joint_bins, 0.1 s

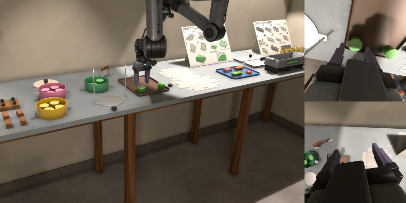R joints -4 1 -1 125 4 -86 -3, 491 -246 1138, 56 0 -83, 0 -100 0, 94. L joints -13 5 -40 96 28 -82 3, 274 61 870, 0 0 -100, -15 -99 0, 58. Torso joints 652. Base. Camera -898 1161 1469, 64 -65 -41, -70 -71 4

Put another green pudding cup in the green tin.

128 128 128 128 128 128 128 255 127 125 132 122 125 134 127 158 128 128 128 128
